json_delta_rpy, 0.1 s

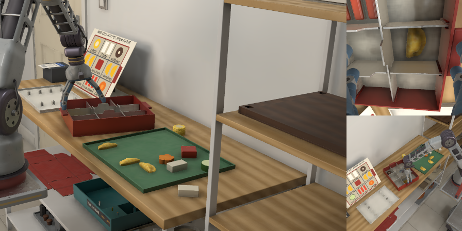R 739 359 91, 13 -4 -99, -95 27 -13, 126, tips 18 -74 147, 18 74 146, -18 74 147, -18 -74 147. Base. Camera -50 -1326 657, 55 77 -31, 82 -57 4

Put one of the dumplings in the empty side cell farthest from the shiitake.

{"arm": {"position": {"x": 4.7, "y": -2.2, "z": 3.9}, "rotation": {"roll": -1.0, "pitch": -3.0, "yaw": -1.0}}}
